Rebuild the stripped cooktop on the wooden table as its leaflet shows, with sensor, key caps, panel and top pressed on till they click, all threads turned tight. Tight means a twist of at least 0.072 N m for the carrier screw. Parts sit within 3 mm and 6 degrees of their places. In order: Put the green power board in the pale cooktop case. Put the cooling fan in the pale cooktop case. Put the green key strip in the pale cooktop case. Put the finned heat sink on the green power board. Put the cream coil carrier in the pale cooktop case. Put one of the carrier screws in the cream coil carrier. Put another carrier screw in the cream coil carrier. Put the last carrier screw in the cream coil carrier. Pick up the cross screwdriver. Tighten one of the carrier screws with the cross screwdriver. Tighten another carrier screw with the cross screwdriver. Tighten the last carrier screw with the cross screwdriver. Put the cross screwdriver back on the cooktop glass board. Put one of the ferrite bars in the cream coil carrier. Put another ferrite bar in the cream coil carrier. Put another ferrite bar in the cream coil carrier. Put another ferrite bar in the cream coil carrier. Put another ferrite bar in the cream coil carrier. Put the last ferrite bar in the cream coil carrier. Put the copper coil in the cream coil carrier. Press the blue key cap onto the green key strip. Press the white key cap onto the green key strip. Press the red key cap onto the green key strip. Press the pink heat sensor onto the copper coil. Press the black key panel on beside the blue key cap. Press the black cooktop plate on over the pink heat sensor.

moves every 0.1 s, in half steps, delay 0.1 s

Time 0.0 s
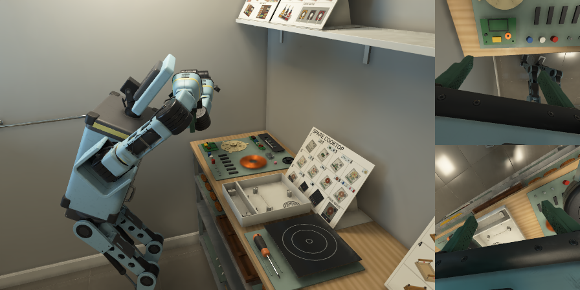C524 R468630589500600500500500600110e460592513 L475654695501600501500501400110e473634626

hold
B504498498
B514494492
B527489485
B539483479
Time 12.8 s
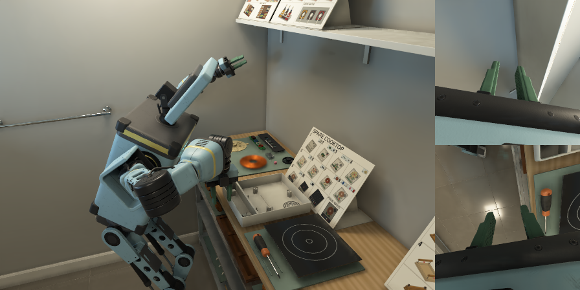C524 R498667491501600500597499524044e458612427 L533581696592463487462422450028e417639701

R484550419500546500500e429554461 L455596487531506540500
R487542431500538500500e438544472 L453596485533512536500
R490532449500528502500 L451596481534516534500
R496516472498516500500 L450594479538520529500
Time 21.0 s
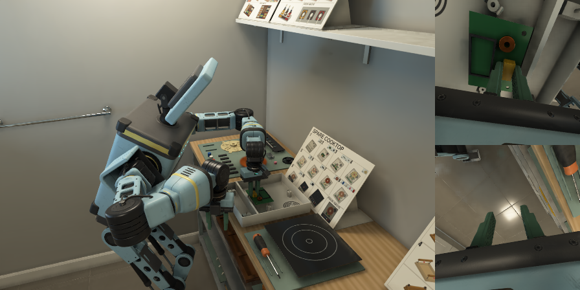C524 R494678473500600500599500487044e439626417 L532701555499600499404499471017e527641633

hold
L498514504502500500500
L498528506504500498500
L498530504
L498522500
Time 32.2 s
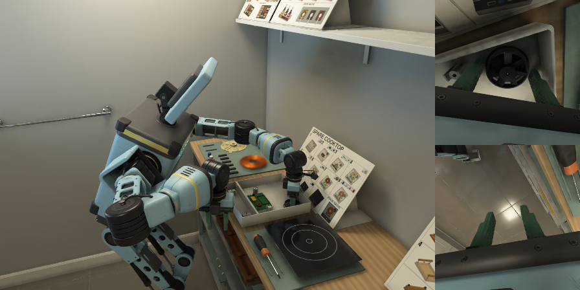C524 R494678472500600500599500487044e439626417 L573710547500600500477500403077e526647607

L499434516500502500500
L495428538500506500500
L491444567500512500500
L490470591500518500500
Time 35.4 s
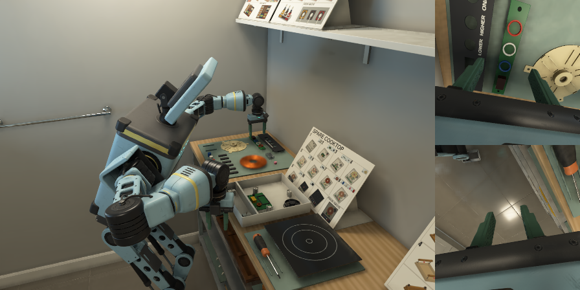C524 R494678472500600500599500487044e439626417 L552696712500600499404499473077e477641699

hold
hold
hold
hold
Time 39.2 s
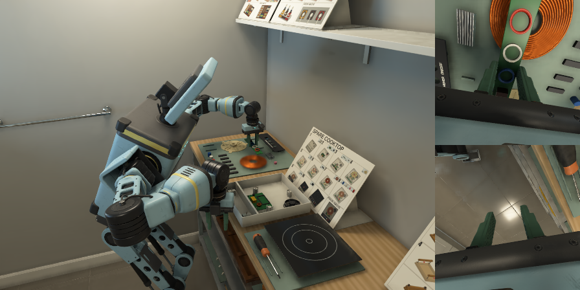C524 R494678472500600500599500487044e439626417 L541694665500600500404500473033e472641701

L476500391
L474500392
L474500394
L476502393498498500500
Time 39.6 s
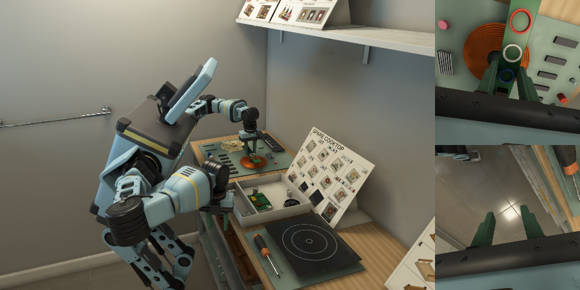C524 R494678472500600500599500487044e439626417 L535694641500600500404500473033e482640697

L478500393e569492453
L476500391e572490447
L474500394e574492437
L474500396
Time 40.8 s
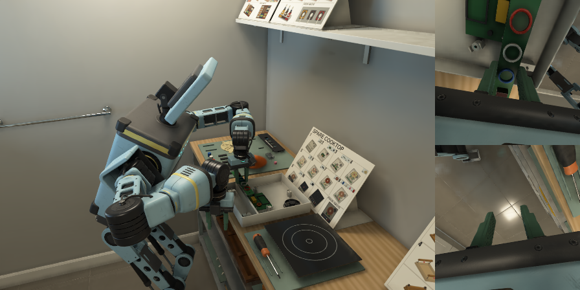C524 R494678472500600500599500487044e439626417 L519695570500600501404500471033e524637646

L480508413
L486524443
L494526474500500500500
L497512492
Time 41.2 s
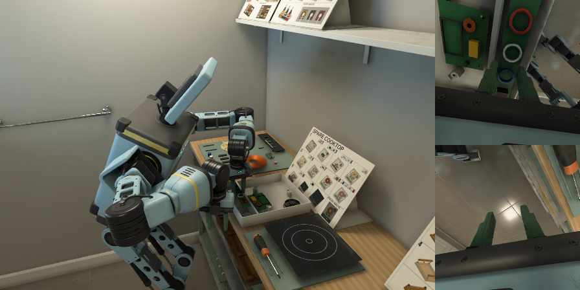C524 R494678472500600500599500487044e439626417 L515697551500600501404501471033e527639627

hold
hold
hold
L502516500500500502500e500502500
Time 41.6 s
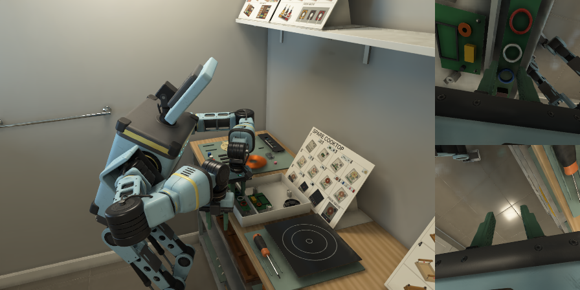C524 R494678472500600500599500487044e439626417 L514699550500600501404501471033e527640626

L502530500
L500532500
L500524500
L500512500
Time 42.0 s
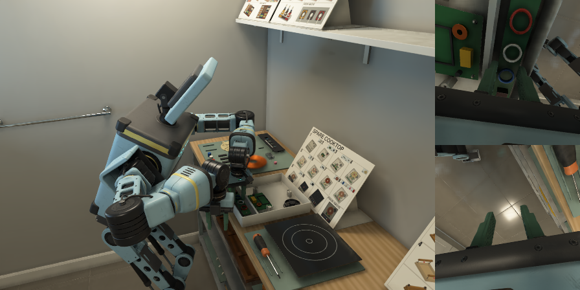C524 R494678472500600500599500487044e439626417 L515704550499600501404500471033e527642626

L500504500
hold
hold
L500502500500500502510
L500502500500500502506
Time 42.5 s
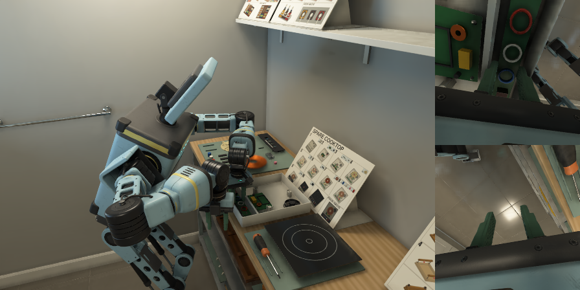C524 R494678472500600500599500487044e439626417 L515705550500600500404500471033e527643626

hold
L500502502500500500497
hold
hold
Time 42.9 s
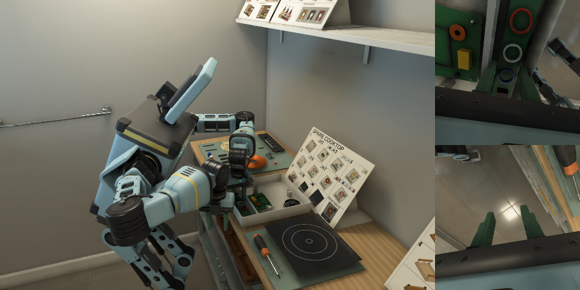C524 R494678472500600500599500487044e439626417 L515706550499600500404499471036e527643626

L500484500
L502458502
L509446519
L524450550502500500503
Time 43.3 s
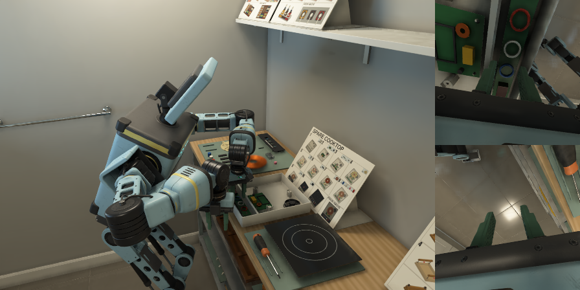C524 R494678472500600500599500487044e439626417 L515700551499600500404499471036e527641626

L533466576
L540484589500502500500e482490591
L543498595e475494598
L545502597e469498594
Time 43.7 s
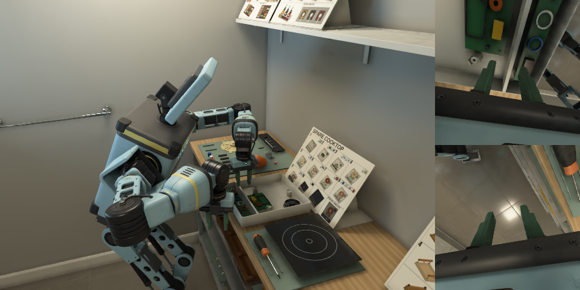C524 R494678472500600500599500487044e439626417 L523694568499600500404499472039e525637642

L545500595
L545500595
L545500597
L543500597500502498500
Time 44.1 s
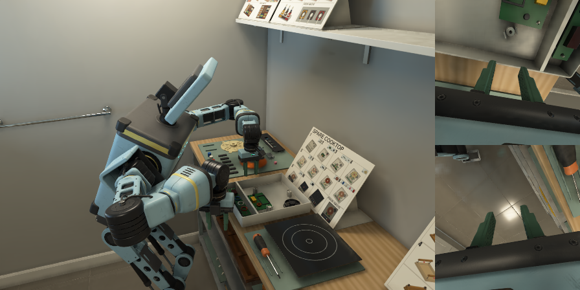C524 R494678472500600500599500487044e439626417 L533694589499600500404499472039e517637662

L543500597e453498566
L543500595
L545498597
L543498595
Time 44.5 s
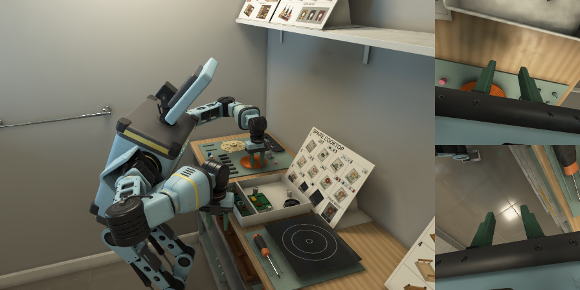C524 R494678472500600500599500487044e439626417 L542694611499600499404499473039e507638677

L543500597502500500500
L543500597e468498528
L545500597e472498524
L545500595e475500520
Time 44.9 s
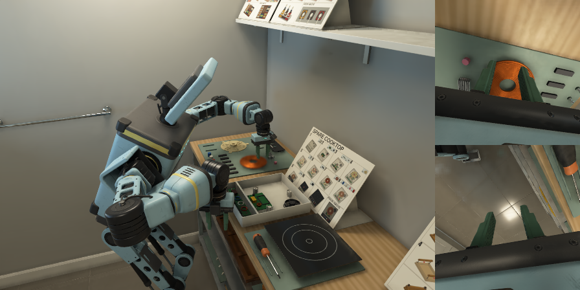C524 R494678472500600500599500487044e439626417 L552693633499600500404499473039e498639686

L543500597e479500516
L543500595502502498500
L540508589
L536518580
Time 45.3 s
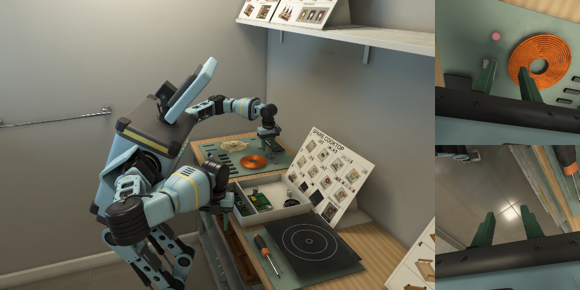C524 R494678472500600500599500487044e439625417 L562694654499600500403499474039e494639689

L526526556
L514536529
L505532510
L502516500
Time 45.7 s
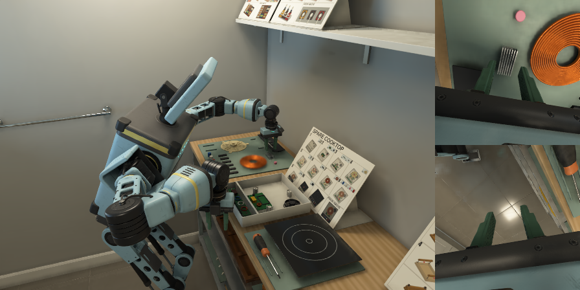C524 R494678472500600500599500487044e439626417 L566700664500600500403500474039e494641689

L500504498
hold
hold
L496518506498500500503
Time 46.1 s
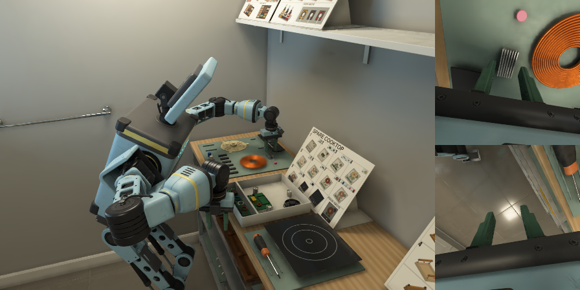C524 R494678472500600500599500487044e439626417 L566701664500600500403500474039e494642689

L495538512
L495544510
L498538504
L500522500
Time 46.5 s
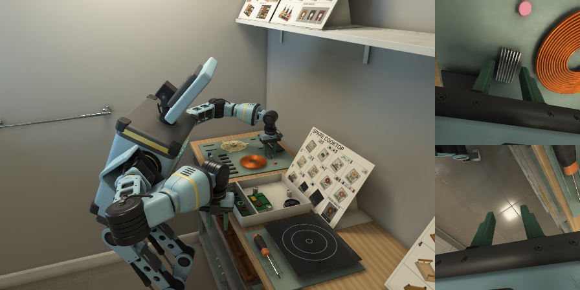C524 R494678472500600500599500487044e439626417 L565709666500600499403499474042e493644690

hold
hold
L500500500
L500500500500500500476
hold
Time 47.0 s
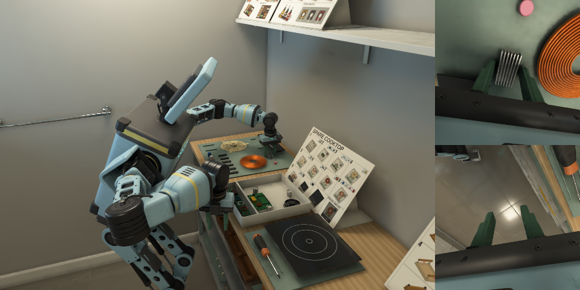C524 R494678472500600500599500487044e439626417 L565711666500600499403500474042e493645690

hold
hold
L500496500
L500472500e498484502
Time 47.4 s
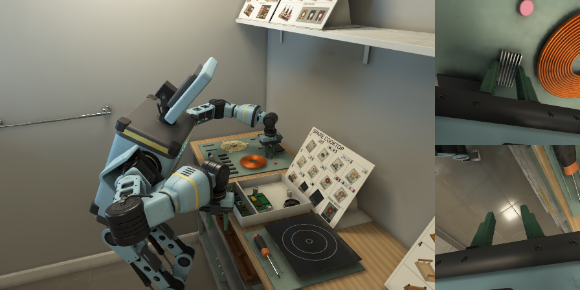C524 R494678472500600500599500487044e439626417 L565711666500600499403500474029e493645690

L500444496
L497426480
L491424459
L485450431
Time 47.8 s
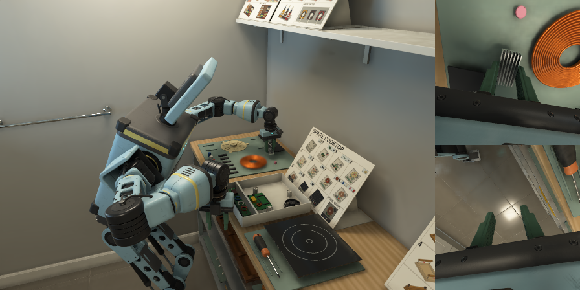C524 R494678472500600500599500487044e439626417 L565700664500600499403500474029e492641690

L481478405
L478494393500498500500e528490478
L478498393
L478500393
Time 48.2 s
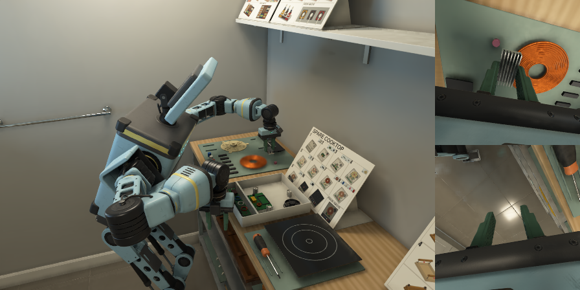C524 R494678472500600500599500487044e439626417 L561693645500600500404500473029e496639687

L478502393
L478500391
L476500391500498500500e546494449
L476500393e546492445
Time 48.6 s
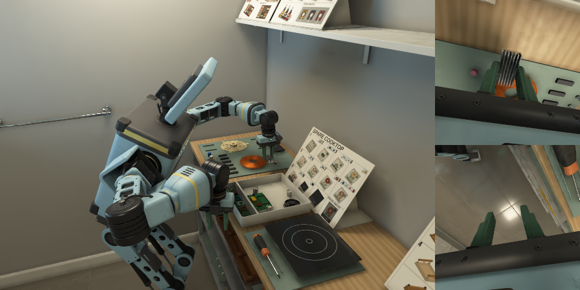C524 R494678472500600500599500487044e439626417 L556693621500600500404500473029e505639679

L478500393e548494436
L478502391e547498430
L478498391e545496425
L476500391e540496421
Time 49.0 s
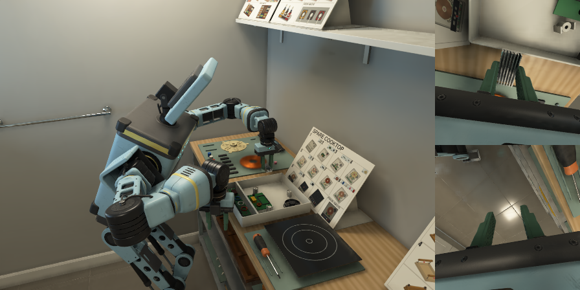C524 R494678472500600500599500487044e439626417 L551693597500600501404501472029e515637665

L476500393
L478500393500498500500
L478504395
L481520409
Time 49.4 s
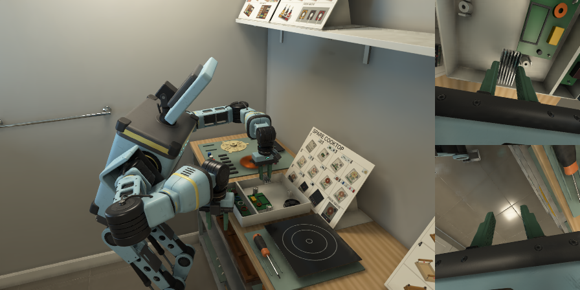C524 R494678472500600500599500487044e439626417 L546693574500600501404501472029e524637647

L485540431e513516435
L491550461e506520466
L497550482498500500500e503524482
L498532496
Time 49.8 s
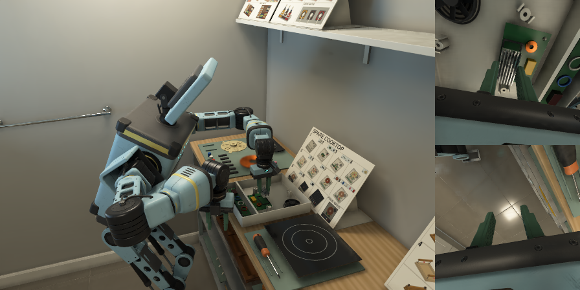C524 R494678472500600500599500487044e439626417 L543701558501600501404501471029e527640633

hold
hold
L500500500
hold
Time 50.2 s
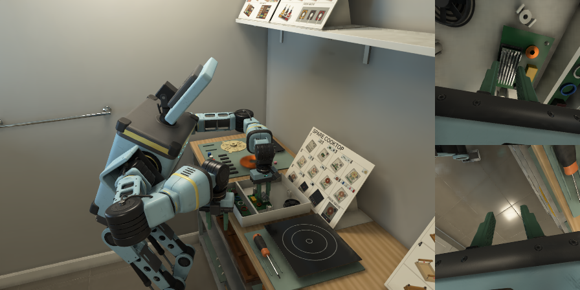C524 R494678472500600500599500487044e439626417 L543705557500600501404500471029e527642632

L500506500
L500510498
L498508498
hold
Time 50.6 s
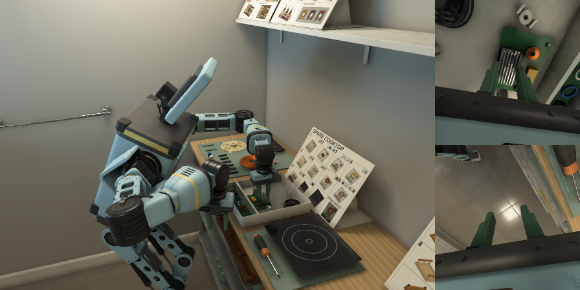C524 R494678472500600500599500487044e439626417 L543706557500600501404500471029e527643632

L500500502
hold
hold
hold
L500506500
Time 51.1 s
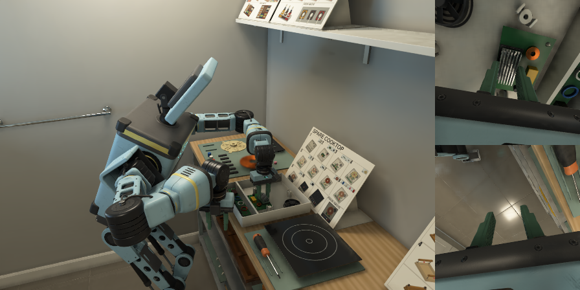C524 R494678472500600500599500487044e439626417 L543706557500600501404500471029e527643632

L500512500
hold
hold
L500504500500500500510
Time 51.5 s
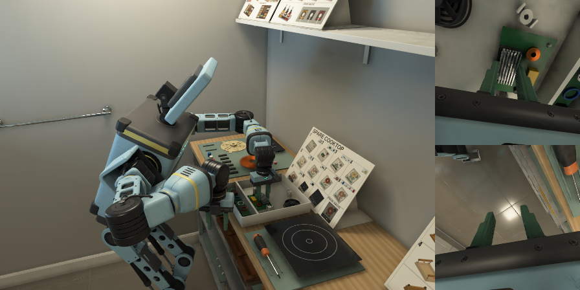C524 R494678472500600500599500487044e439626417 L543708557500600500404500471029e527644632

L500504500500500500509
hold
hold
L500494500
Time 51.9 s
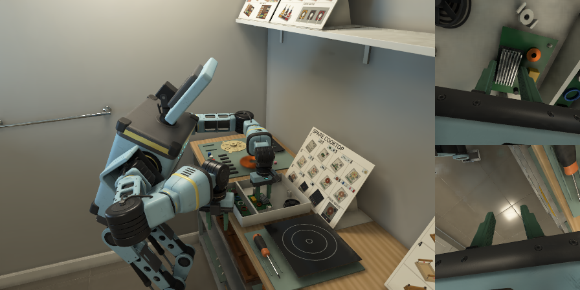C524 R494678472500600500599500487044e439626417 L543708557500600500404500471038e527644632

L500470502
L499446508
L494438532500496500500
L490446561500492500500
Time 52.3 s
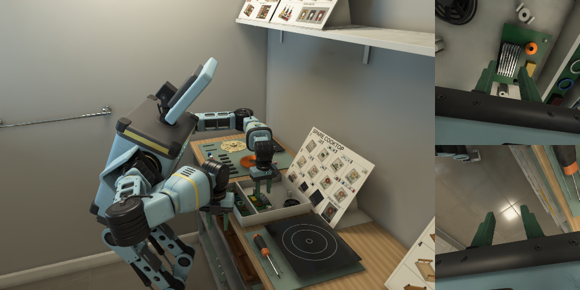C524 R494678472500600500599500487044e439626417 L542700559500600500404500471038e527641633

L486466585500492500500e480478582
L483488601500490500500e471488596
L481500606500490502500e463498599
L481500606500490502500e455500597
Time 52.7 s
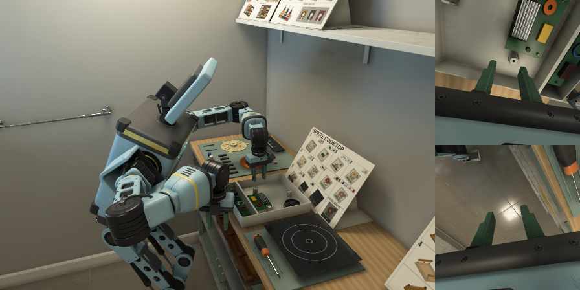C524 R494678472500600500599500487044e439626417 L539694579501600500407501464038e522637651

L481498606500490500500
L481500606500490500500
L481500606502488502500
L481500606502488502500
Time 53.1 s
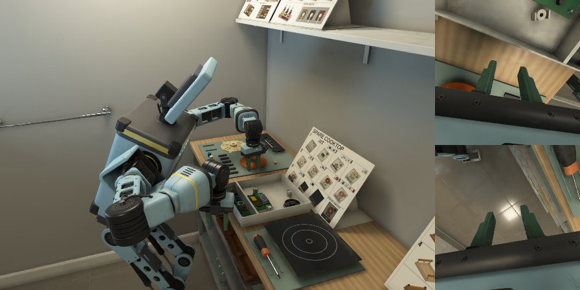C524 R494678472500600500599500487044e439626417 L535694602501600499410500457038e510638673

L481500606500490502500
L482500608500490500500
L483500605500490500500
L483500605502490500500
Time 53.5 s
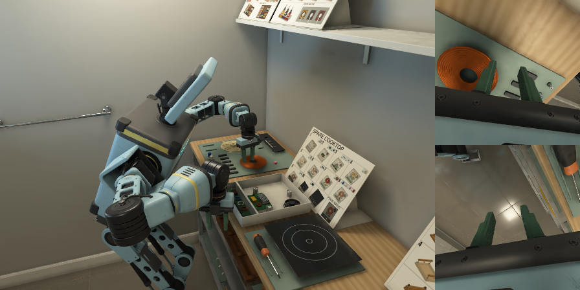C524 R494678472500600500599500487044e439626417 L531694626500600499414500449038e493639690

L481500606502488500500
L481500606500488502500
L481500606500490502500
L481500606502490500500
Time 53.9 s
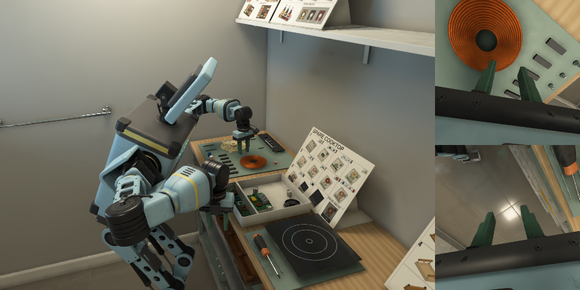C524 R494678472500600500599500487044e439626417 L527694649499600499418499442038e472640701

L481498606502490500500
Re500498500 L482498608500488500500e427510513
L483500605500488500500
L483500605502490500500
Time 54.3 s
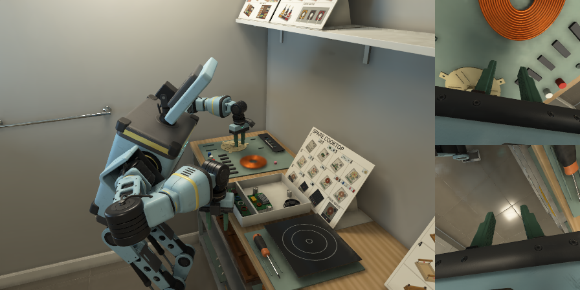C524 R494678472500600500599500487044e439626417 L523694673500600499424499436038e454641705

L481500606502490500500
L481500604500490500500
L483508595500490500500e470506500
L486518585502490500500e480510499
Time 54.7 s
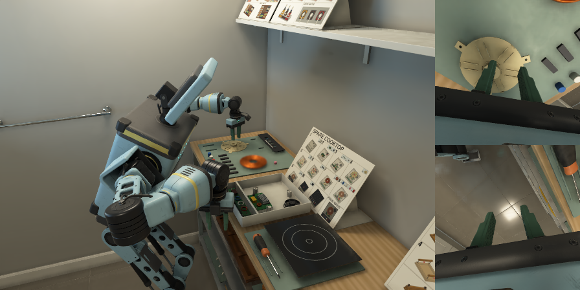C524 R494678472500600500599500487044e439625417 L519694696500600498429499430038e443642706

L492528555
L496536522500498500500
L498524506
L500508500
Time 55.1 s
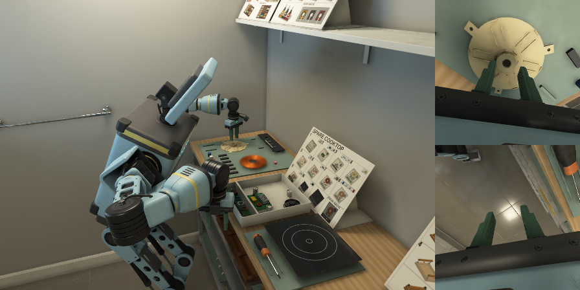C524 R494678472500600500599500487044e439626417 L517700706500600498431498427038e440643706

hold
hold
L496520504502500500518
L492540507
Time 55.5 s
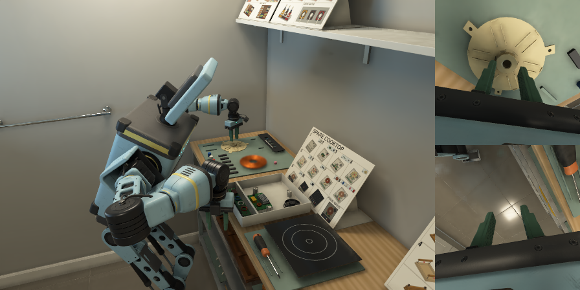C524 R494678472500600500599500487044e439626417 L517701706500600499431499427038e440643706

L494544504
L498536502
L500520500
L500506500
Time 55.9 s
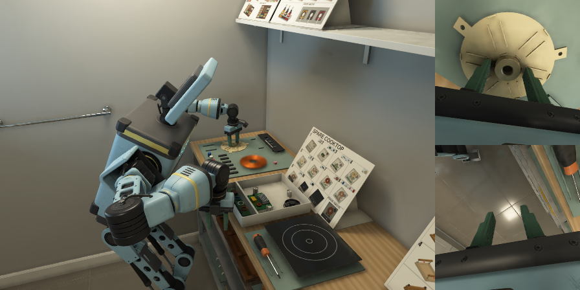C524 R494678472500600500599500487044e439626417 L516710707500600499431499427056e440643706

hold
L500500500
L500500500500500500474
hold
hold
